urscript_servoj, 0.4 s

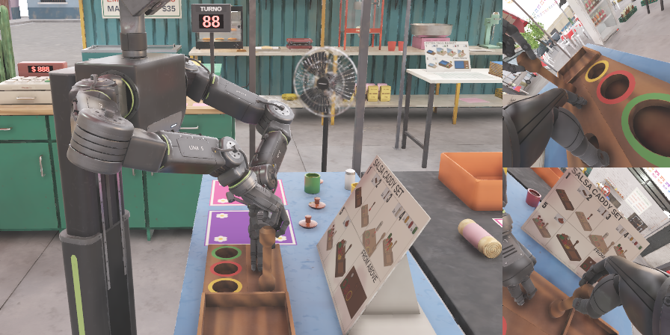R joints 91 61 -112 129 41 -54 69, 454 -168 167, 0 1 -100, 95 31 1, 23, tips 14 21 104, 20 53 104, 5 60 105, -8 36 47, -18 35 43. L joints 64 24 -103 104 44 -39 26, 394 -65 42, 1 -2 -100, -34 94 -2, 81, tips 13 8 102, 20 -89 104, 5 -90 105, -9 -34 55, -18 -33 50. Torso joints 819. Base. Camera 768 -1231 670, -30 90 -31, 95 31 0
servoj([1.5840, 1.0562, -1.9472, 2.2515, 0.7114, -0.9480, 1.2062]) # right
rq_move(182) # right
set_thumb([0.014, 0.021, 0.104]) # right
set_index([0.020, 0.053, 0.104]) # right
set_middle([0.005, 0.060, 0.105]) # right
set_ring([-0.008, 0.036, 0.047]) # right
set_little([-0.018, 0.035, 0.043]) # right
servoj([1.1223, 0.4169, -1.7941, 1.8132, 0.7649, -0.6765, 0.4610]) # left
rq_move(0) # left
set_thumb([0.013, 0.008, 0.102]) # left
set_index([0.020, -0.089, 0.104]) # left
set_middle([0.005, -0.090, 0.105]) # left
set_ring([-0.009, -0.034, 0.055]) # left
set_little([-0.018, -0.033, 0.050]) # left
set_torso([0.819])
set_base([0.000, 0.000, 0.0000])

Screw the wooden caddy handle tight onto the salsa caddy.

servoj([1.5903, 1.0624, -1.9509, 2.2396, 0.7264, -0.9374, 1.1755]) # right
rq_move(171) # right
set_thumb([0.014, 0.019, 0.104]) # right
set_index([0.020, 0.055, 0.104]) # right
set_middle([0.005, 0.061, 0.105]) # right
set_ring([-0.008, 0.035, 0.047]) # right
set_little([-0.018, 0.034, 0.043]) # right
servoj([1.1379, 0.4125, -1.7974, 1.8175, 0.7933, -0.7003, 0.4575]) # left
rq_move(35) # left
set_thumb([0.012, 0.007, 0.103]) # left
set_middle([0.004, -0.081, 0.107]) # left
set_ring([-0.009, -0.034, 0.054]) # left
set_little([-0.018, -0.033, 0.049]) # left
set_base([0.000, 0.000, 0.0003])
